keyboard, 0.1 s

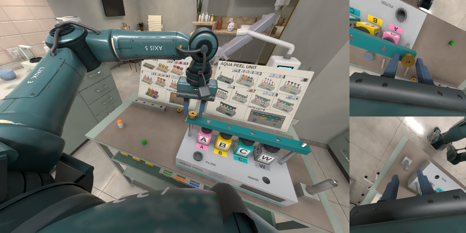R 443 253 89, 0 100 0, -88 0 -48, 43. L 65 272 309, 0 100 0, -97 0 23, 39. Base. Camera 478, 0 68 73, 100 0 0

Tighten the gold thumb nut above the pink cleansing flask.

L> q2 x19
